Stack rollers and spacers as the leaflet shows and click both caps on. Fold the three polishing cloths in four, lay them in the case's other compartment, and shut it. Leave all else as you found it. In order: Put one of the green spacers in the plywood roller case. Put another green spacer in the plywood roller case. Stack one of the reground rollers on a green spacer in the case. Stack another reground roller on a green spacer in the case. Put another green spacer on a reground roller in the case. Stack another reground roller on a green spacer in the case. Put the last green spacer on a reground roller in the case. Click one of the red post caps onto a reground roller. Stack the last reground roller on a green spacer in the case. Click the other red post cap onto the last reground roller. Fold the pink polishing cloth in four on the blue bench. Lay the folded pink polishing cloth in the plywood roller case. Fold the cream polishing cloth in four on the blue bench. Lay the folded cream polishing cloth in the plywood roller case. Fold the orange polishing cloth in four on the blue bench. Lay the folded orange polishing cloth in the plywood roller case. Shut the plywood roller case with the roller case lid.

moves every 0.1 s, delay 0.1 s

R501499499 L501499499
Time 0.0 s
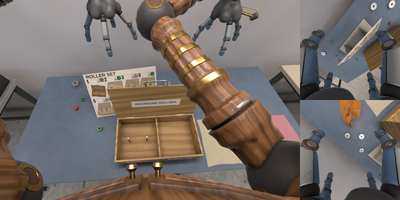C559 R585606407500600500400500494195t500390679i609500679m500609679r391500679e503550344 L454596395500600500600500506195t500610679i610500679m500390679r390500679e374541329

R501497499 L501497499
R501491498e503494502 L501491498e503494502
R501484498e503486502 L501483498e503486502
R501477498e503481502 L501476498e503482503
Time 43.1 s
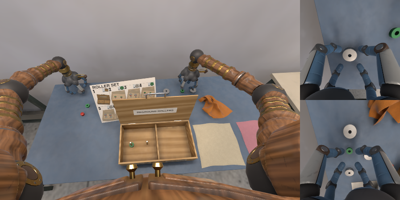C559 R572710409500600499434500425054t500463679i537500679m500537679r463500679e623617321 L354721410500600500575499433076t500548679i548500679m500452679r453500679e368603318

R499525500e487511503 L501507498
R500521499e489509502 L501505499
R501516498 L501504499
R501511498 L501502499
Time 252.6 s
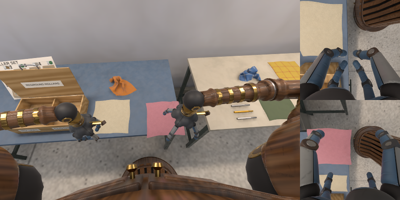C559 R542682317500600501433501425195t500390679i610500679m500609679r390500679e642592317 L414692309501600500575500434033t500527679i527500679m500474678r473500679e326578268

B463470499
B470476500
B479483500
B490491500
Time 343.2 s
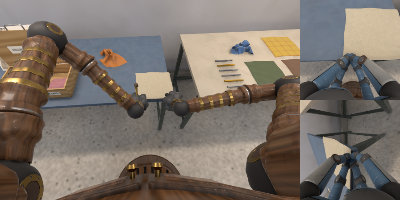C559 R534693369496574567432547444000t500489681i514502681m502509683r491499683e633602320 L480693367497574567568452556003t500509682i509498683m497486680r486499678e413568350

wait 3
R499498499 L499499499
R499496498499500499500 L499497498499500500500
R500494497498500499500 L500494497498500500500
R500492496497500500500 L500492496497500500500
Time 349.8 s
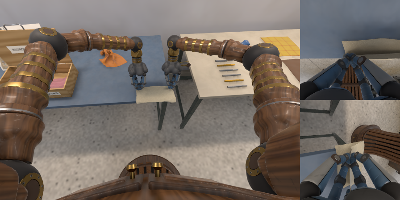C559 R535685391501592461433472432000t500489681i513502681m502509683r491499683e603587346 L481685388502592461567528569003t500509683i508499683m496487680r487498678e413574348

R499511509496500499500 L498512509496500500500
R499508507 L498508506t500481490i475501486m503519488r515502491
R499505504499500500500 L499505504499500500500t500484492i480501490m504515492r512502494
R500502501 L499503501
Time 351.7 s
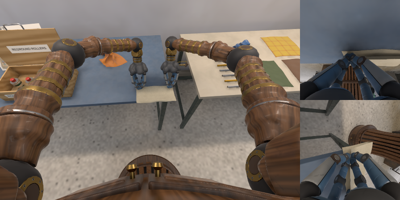C559 R535691396502588453432467434001t500489681i513502681m501509683r490499684e592592349 L480691393502588453567533566003t500510682i508499683m496487680r488499678e423583349

Rt500501498i496497497m499504497r500501494 L499498497t500501497i506501498m504503499r503501501
R499498499t500496498i501497497m499506494r493501495 Lt500508498i508500493m503497499r497501500
R499498499t500500499i498498498m499502496r497501496 L500498498t500500496i503499494m502501499r501501500
R499497499t500494498i504498497m499507495r491501496 L500497499t500505496i508499494m502494499r494501499
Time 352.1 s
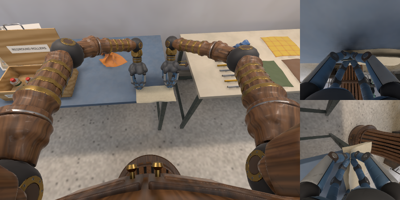C559 R535691396502588453432467434009t500486679i515501679m500514678r486500678e592592349 L480691392502589454567533566010t500516680i515501678m500487679r487500679e422583349

Rm500504500r496500500 Lt500501499i504499500m500496500r496500500
R499498500t500489499i510499498m500508502r492500502 L500498500t500507501i507500503m499491501r491500500
R499498502t500493501i508500501r495500503 L500498501t500506502m499493501r492500500
R499497503t500491501i511501502m500509502r491500501 L499497503t500510501i509500502m499489501r489500500
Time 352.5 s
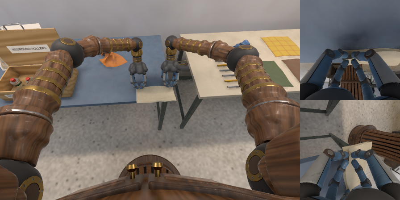C559 R535690397502588453432467434023t500478677i520499676m500521677r479500678e592592350 L480690393502589454567533566020t500521678i522500677m500480678r481500679e422583349

R499496504t500496501i506501502r494500501 L499496504t500504500i503500501m500495500r495500500
R499494506t500492501i510501502m500510501r490500501 L499494506t500507500i507500501m500492500r492500501
R499492507t500493500m500508500r492500500 L499492507t500508500i508500500m500491500r491500500
R499487507t500494500i506500500r494500500 L499487508
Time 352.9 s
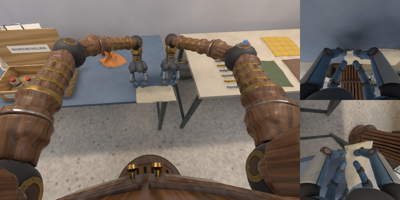C559 R535688400502588453432467434041t500469679i530500679m500530679r470500679e590591350 L480689396502588453567533566037t500529679i528500679m500472679r472500679e424583349

R499482507e489491505 L499482507i505500500
R499477506e491488505 L499477506
R499477505e493489504 L499478504
R500487502 L499487501
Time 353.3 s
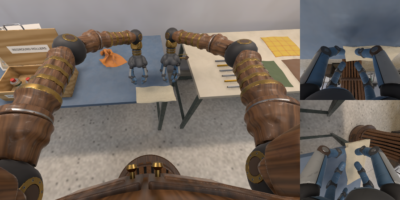C559 R535681403502588453432467434049t500465679i534500679m500534679r466500679e588587352 L480681399503589454567533566050t500535679i534500679m500465679r465500678e426580350

L499496499
R499499499
hold
R500499498t500496500i504500500m500505500r495500500 L499499498t500504500i505500500m500496500r496500500
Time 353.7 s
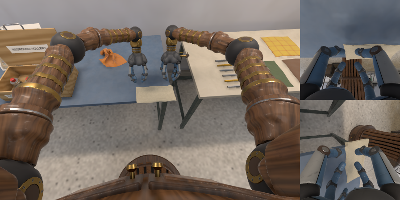C559 R535679404502588453432467434049t500465679i534500679m500534679r466500679e588585352 L480679400502588453567533566050t500535679i534500679m500465679r465500678e425577350

R501499497501502501500t500490500i510500500m500510500r490500500 L497499495501500500500t500510500i510500500m500490500r490500500
R502499496501505501500 L494498493502500500500t500515500i515500500m500485500r485500500
R504499495501508502500 L490496490504500501500t500516500i517500500m500483500r484500500
R505499494502510502500m500503500 L488496488505500501500i512500500m500488500
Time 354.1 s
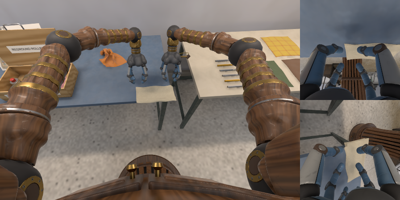C559 R535679403499589454429467438067t500456679i543500679m500543679r457500679e591585351 L478678398502590455567532567073t500547679i545500679m500454679r454500678e422576350

R506499493503512503500 L486496484505500500500
R507499492503514504500 L484495483506500500500
R508500492502515504500e527505486 L483494482507500500500
R507500492502515504500 L483495482507500500500
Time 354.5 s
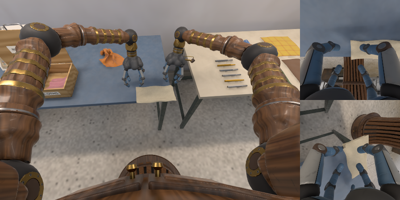C559 R538679400486590459420466451070t500455679i544500679m500545679r456500679e603587346 L472677392501593464567526569090t500555679i555500679m500445679r446500679e408569347

R507500492503515504500 L482496482506500500500
R507500492503515504500 L482495482506500500500
R507499492503515503500 L483495482506500500500
R507499492503515503500e524505482 L483495482506500500500
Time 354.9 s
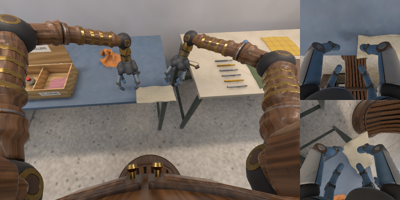C559 R541680398473591468412463469070t500455679i544500679m500545679r456500679e617589338 L464676385501597474567519572090t500555679i555500679m500445679r446500679e394561343

R507500491502515504500e524507480 L483495482507500500500
R507500491502515504500e523508479 L483496482507500500500e481483489
R507500492503515504500e522508479 L483496482506500500500
R507500492503515504500e522507477 L483495482506500500500
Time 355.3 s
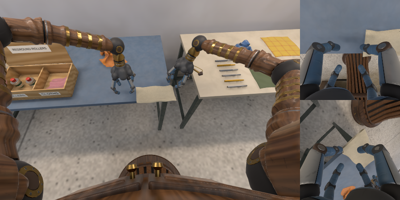C559 R543680395462590479409460488070t500455679i544500679m500545679r456500679e629591329 L457674378500599485567511573090t500555679i555500679m500445679r446500679e384552338

R507500492503515504500 L482496482506500500500
R507500492503515503500 L483496482507500501500
R507500491503515503500 L483498482507500501500
R506500491503514504500 L483499483506500500500
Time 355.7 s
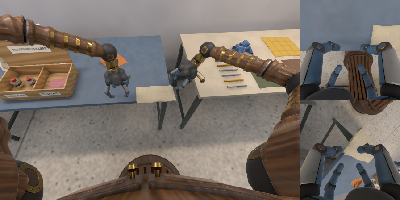C559 R546680392455589493411455508070t500455679i544500679m500545679r456500679e640594317 L450673371500600496567503574090t500555679i555500679m500445679r446500679e376544332

R506500491503514504500e516507476 L483501482506500500500
R506500492503515503500e515505477 L484503482506500500500
R506501492503515503500e513507476 L484506483506500500500
R505503492501514504500e510509478 L483507483506500501500
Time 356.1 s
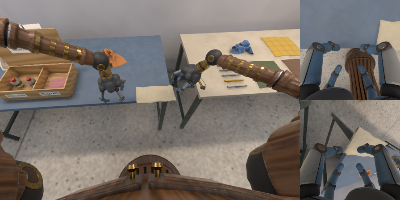C559 R549680390450586508417450525070t500455679i544500679m500545679r456500679e648596306 L443674364500600505567496574090t500555679i555500679m500445679r446500679e369539326

R504505493496511505500 L484507482506500501500
R502509494491508506500 L484508482507500500500e478516483
R501512495489507506500 L485508483507500500500e472525479
R500513495488507506500 L484508483506500500500e476521480
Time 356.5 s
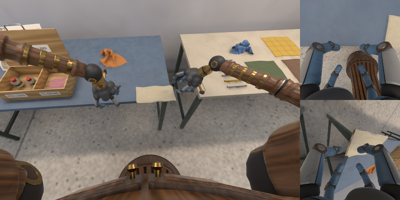C559 R551684388445583510427447542070t500455679i544500679m500545679r456500679e650601299 L435677357499599515567489573090t500555679i555500679m500445679r446500679e361541319

R500513495487507507500 L483508483506500501500
R501513494487506507500 L484508483507500501500
R501513494488506507500 L485508483507500501500
R499513495489506506500 L486507483506500500500
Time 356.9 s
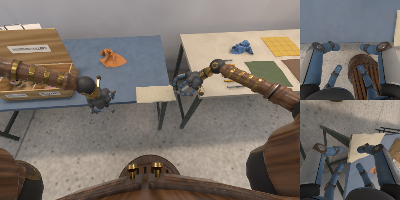C559 R551690385437578500438449560070t500455679i544500679m500545679r456500679e647608298 L429681351498597525567483572090t500555679i555500679m500445679r446500679e351549310

R493514496493504503500 L488506485506500500500
R487514497496502501500e490508508 L490505488505500500500
R486511498e491506508 L492504491503500500500e490512487
R490508499500500500500e493505506 L494503493502500501500e492512489
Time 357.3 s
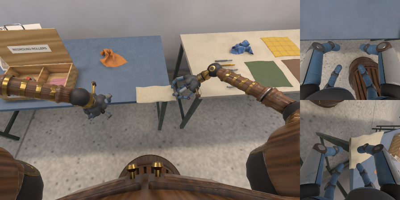C559 R547696384433574496444453568070t500455679i544500679m500545679r456500679e644614299 L424683346498595533567477570090t500555679i555500679m500445679r446500679e344555302

R495504498e496503504 Le496509494
Re499501502
R500499499
hold
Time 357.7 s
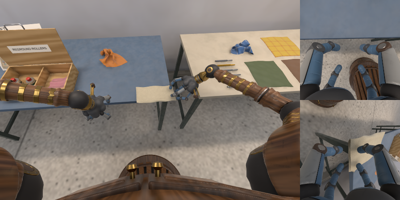C559 R545698384433574496444453568070t500455679i544500679m500545679r456500679e643615300 L423684345498594534568476570090t500555679i555500679m500445679r446500679e341559298

hold
R493499499
R487498498
R485498498
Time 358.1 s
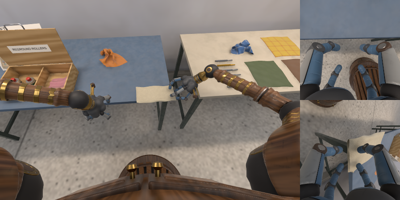C559 R543697384433574496444453568070t500455679i544500679m500545679r456500679e642615300 L423684345498594534568477570090t500555679i555500679m500445679r446500679e341559298

R488499498
R492499498
R495499499t500502500i498500500m500498500r502500500
R498498499t500503499i496500499m500496499r504500499e499498503
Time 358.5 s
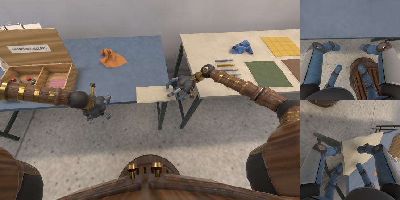C559 R539697383433574496444453568070t500455679i544500679m500545679r456500679e641616302 L423684345498594534568477570090t500555679i555500679m500445679r446500679e342559298

R500497499t500508497i488500496m500488496r512500496e500497502
R502497500t500503500i496500500m500496500r504500500e500498501
R502497500t500503499i494500498m500494498r506500498
Rt500510496i485500494m500485494r515500494
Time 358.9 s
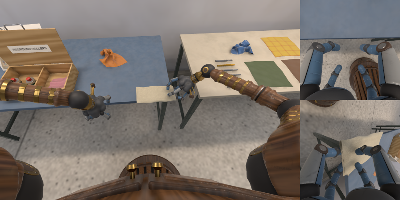C559 R539697383433574496444453568057t500461677i537500677m500537677r463500677e641615302 L423684345498594534568477570090t500555679i555500679m500445679r446500679e341559298

R501498499t500520492i473500487m500473487r528500487
R502497499t500518493i476500489m500476489
R502497499t500510497i487500495m500487495r514500494
R501497499t500504500i496500501m500496501r504500500
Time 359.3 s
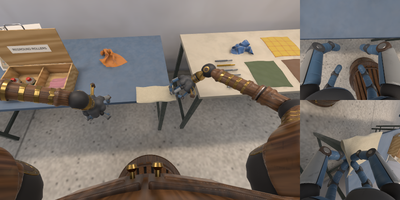C559 R539696383433574496444453568015t500480670i513500666m501514667r486499667e642614302 L423684345498594534568477570090t500555679i555500679m500445679r446500679e341559298

R501497499t500503500i497500501m499496500r505501500
R502498499t500505499i495500499m499493498r507501498
R502498499t500506499i492500497m499491496r510502496
R502497499t500507498i491500496m499489495r511502494
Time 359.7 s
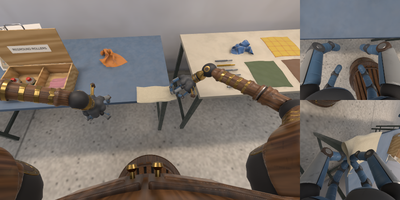C559 R540695383433574496444453568010t500483671i511500668m501513669r487498669e642614302 L423684345498594534568477570090t500555679i555500679m500445679r446500679e341559298

R501497499t500507497i490500495m499489494r512502494
R501498499t500508496i489500494m498487493r513502493
R501498499
R501497499t500508496i488500493r514502492
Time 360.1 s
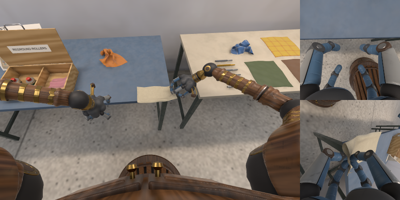C559 R541694383433574496444453568009t500484672i511500670m502512670r488498671e642614301 L423684345498594534568477570090t500555679i555500679m500445679r446500679e341559298

R500497499t500509496m499486492
R499497499i487500493
R499497499t500509495m499485491r514503491
R499497499t500510495i486499492m499484491r515503491
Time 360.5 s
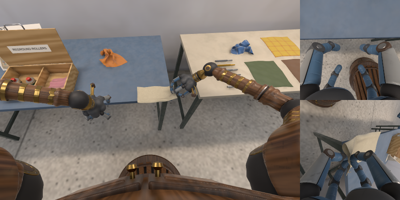C559 R541693383433574496444453568008t500485673i510501671m501512671r489497671e643613301 L423684345498594534568477570090t500555679i555500679m500445679r446500679e341559298

R499498499
Ri486499491
Rt500511494i485499491m499483490r516503490
Ri485499490
Rt500512493i484499490r517503489
Rm499482489
hold
Rt500512493r517504489
Rm499482488
Ri483499489
Rm499481488r518504488
Rt500513492
hold
R499498499
R498496499500500499500
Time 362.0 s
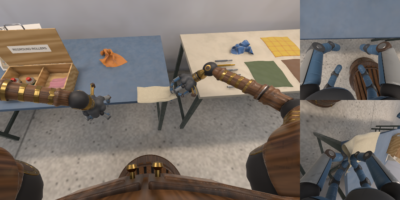C559 R540693383433574496444453568007t500485674i510501672m501512673r490496672e643613301 L423684345498594534568477570090t500555679i555500679m500445679r446500679e341559298

R496494499501500497500
R493491498501500496500
R491488498500501495500e500482514
R489485498500501493500
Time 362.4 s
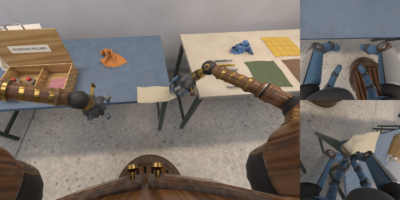C559 R539691383436577497442454567007t500486674i510501672m501512673r490496672e643610303 L423684345498594534568477570090t500555679i555500679m500445679r446500679e341559298

R487482499501500492500
R486482499501500492500
R486482498500500492500
R486483498500500492500
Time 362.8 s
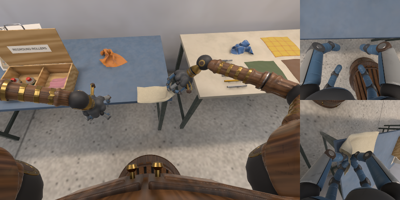C559 R533684383445584498438461568007t500486674i510501672m501512673r490496672e643600311 L423684345498594534568477570090t500555679i555500679m500445679r446500679e341559298

R486485498501500492500e488474525
R485486498501499492500e485475526
R485486498500499492500
R485486498500500491500
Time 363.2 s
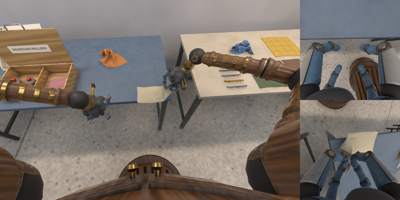C559 R528678383456590498433469567007t500486674i510501672m501512673r490496672e638588322 L423684345498594534568477570090t500555679i555500679m500445679r446500679e342559298

R485487498501500491500
R485488498501500492500
R485489498500500492500
R485490498500500491500
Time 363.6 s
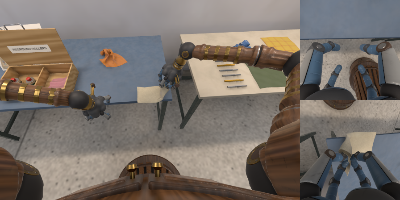C559 R521672382468595499429477567007t500486674i510501672m501512673r490496672e631579331 L423684344498594534568477570090t500555679i555500679m500445679r446500679e342559298

R485491499501500491500
R485493498501500492500e472483521
R485495498501500492500
R485497498500500492500
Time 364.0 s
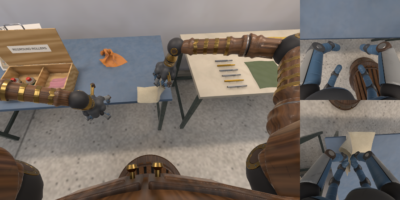C559 R515669382481598499427486567007t500486674i510501672m501512673r490496672e620572340 L423684344498594534568477570090t500555679i555500679m500445679r446500679e342559298

R485499498500500491500
R486501498501500491500
R486502498501500492500
R486504498501500492500
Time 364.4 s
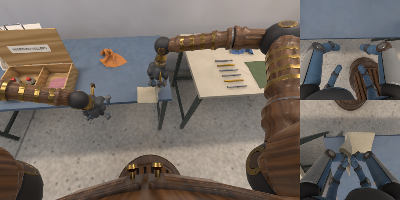C559 R509669381494600500426496567007t500486674i510501672m500512673r490496672e607567348 L423684344498594534568477570090t500555679i555500679m500445679r446500679e342559298

R486507498501500491500
R486508498501500491500e463500513
R486509498500500492500e464501511
R486508498500500492500e463501510
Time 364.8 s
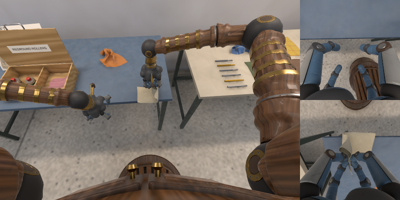C559 R503672381507600501426505567006t500486674i510501672m500512673r490496672e593566354 L423684344498594534568477570090t500555679i555500679m500445679r446500679e342559298

R486509498501500492500
R487509498501500492500
R487509499501500492500
R487511498501500491500
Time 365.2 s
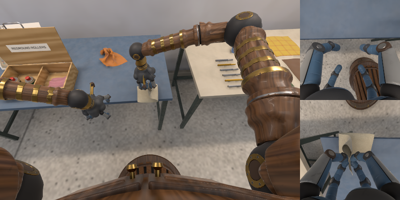C559 R497675381519598501427514567006t500486674i510502672m500512673r490496672e577566358 L423682344498594534567476570090t500555679i555500679m500445679r446500679e342557298

R486512498501500491500
R485512498501500492500
R486513498501499492500
R487513498501499492500e459510498
